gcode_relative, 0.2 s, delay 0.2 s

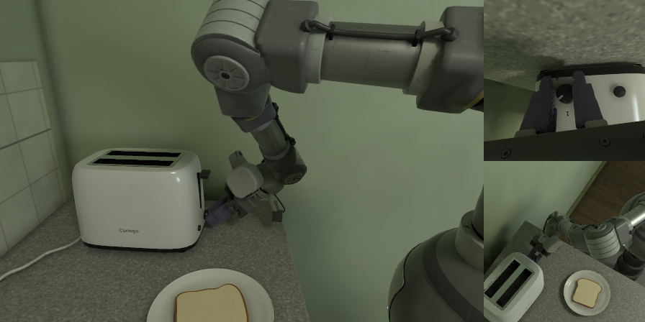R 577 23 36, 64 42 -65, -63 77 -11, 23. Camera 83 435 406, 65 -68 -34, -72 -70 0

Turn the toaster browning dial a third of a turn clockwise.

G91 G1 X-0.1 Y0.1 Z-0.2 A6.3 B5.6 C0.4 S15.0
